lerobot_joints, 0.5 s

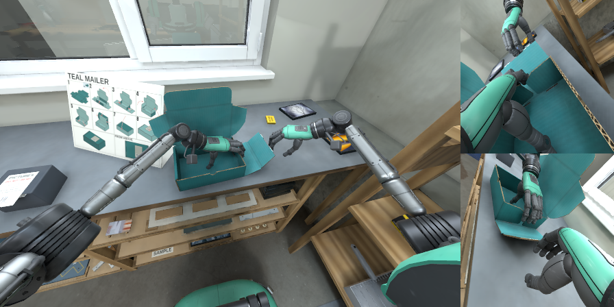R joints 31 48 -9 84 95 -75 -62, 541 -307 840, 12 25 -96, 46 84 28, 42, tips 15 18 124, 21 75 126, 4 76 125, -12 76 121, -27 78 109. L joints 60 12 -54 68 83 -59 -53, 553 -96 801, 3 -25 -97, -9 96 -25, 96, tips 15 25 113, 20 -116 115, 4 -122 112, -12 -124 110, -29 -121 88. Torso joints 211. Base. Head -12 36. Camera 155 -17 1261, 68 -16 -71, -20 -98 3
{"right_j1.pos": 31.1, "right_j2.pos": 48.2, "right_j3.pos": -8.5, "right_j4.pos": 84.0, "right_j5.pos": 95.4, "right_j6.pos": -74.6, "right_j7.pos": -61.6, "right_grip.pos": 44, "right_thumb_x.pos": 15.1, "right_thumb_y.pos": 18.2, "right_thumb_z.pos": 124.2, "right_index_x.pos": 20.5, "right_index_y.pos": 75.0, "right_index_z.pos": 125.7, "right_middle_x.pos": 3.7, "right_middle_y.pos": 75.5, "right_middle_z.pos": 125.2, "right_ring_x.pos": -12.4, "right_ring_y.pos": 76.3, "right_ring_z.pos": 121.4, "right_little_x.pos": -27.3, "right_little_y.pos": 77.6, "right_little_z.pos": 109.2, "left_j1.pos": 60.2, "left_j2.pos": 11.5, "left_j3.pos": -54.3, "left_j4.pos": 67.6, "left_j5.pos": 83.2, "left_j6.pos": -58.9, "left_j7.pos": -52.8, "left_grip.pos": 100, "left_thumb_x.pos": 14.8, "left_thumb_y.pos": 25.4, "left_thumb_z.pos": 113.1, "left_index_x.pos": 20.3, "left_index_y.pos": -115.8, "left_index_z.pos": 114.6, "left_middle_x.pos": 4.3, "left_middle_y.pos": -122.2, "left_middle_z.pos": 111.7, "left_ring_x.pos": -12.0, "left_ring_y.pos": -124.5, "left_ring_z.pos": 109.7, "left_little_x.pos": -29.4, "left_little_y.pos": -120.9, "left_little_z.pos": 88.5, "t1.pos": 210.5, "forward.pos": 0.0, "left.pos": 0.0, "turn_left.pos": 0.0, "pan.pos": -11.6, "tilt.pos": 36.3}

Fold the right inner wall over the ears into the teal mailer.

{"right_j1.pos": 32.3, "right_j2.pos": 47.0, "right_j3.pos": -10.2, "right_j4.pos": 85.3, "right_j5.pos": 94.6, "right_j6.pos": -75.0, "right_j7.pos": -60.6, "right_grip.pos": 44, "right_thumb_x.pos": 15.2, "right_thumb_y.pos": 17.8, "right_thumb_z.pos": 124.2, "right_index_x.pos": 20.9, "right_index_y.pos": 75.9, "right_index_z.pos": 125.0, "right_middle_x.pos": 3.7, "right_middle_y.pos": 74.9, "right_middle_z.pos": 125.4, "right_ring_x.pos": -12.5, "right_ring_y.pos": 76.1, "right_ring_z.pos": 121.4, "right_little_x.pos": -27.2, "right_little_y.pos": 77.5, "right_little_z.pos": 109.2, "left_j1.pos": 57.8, "left_j2.pos": 12.9, "left_j3.pos": -52.0, "left_j4.pos": 68.3, "left_j5.pos": 86.4, "left_j6.pos": -58.3, "left_j7.pos": -57.2, "left_grip.pos": 100, "left_thumb_x.pos": 14.7, "left_thumb_y.pos": 22.6, "left_thumb_z.pos": 116.0, "left_index_x.pos": 20.5, "left_index_y.pos": -119.4, "left_index_z.pos": 114.3, "left_middle_x.pos": 4.3, "left_middle_y.pos": -122.9, "left_middle_z.pos": 112.1, "left_ring_x.pos": -13.0, "left_ring_y.pos": -120.6, "left_ring_z.pos": 112.8, "left_little_x.pos": -29.5, "left_little_y.pos": -120.7, "left_little_z.pos": 89.6, "t1.pos": 210.0, "forward.pos": 0.0, "left.pos": -0.3, "turn_left.pos": -0.1, "pan.pos": -11.5, "tilt.pos": 36.3}
